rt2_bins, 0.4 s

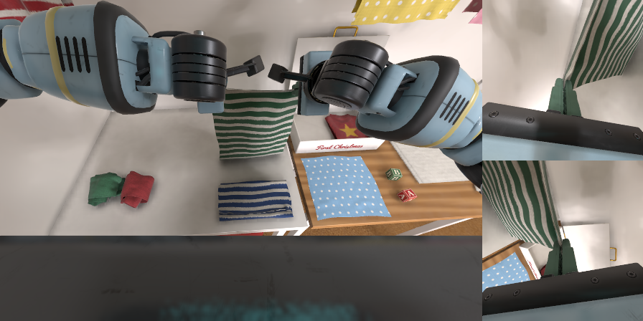R 549 -138 463, 78 5 -62, 62 3 79, 2. L 542 64 475, 79 5 -62, -61 -4 -79, 2. Base. Head 0 55. Camera 144 0 737, 57 0 -82, 0 -100 0

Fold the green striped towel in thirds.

0 102 126 103 127 148 128 255 102 126 102 126 148 128 255 128 128 128 128 128
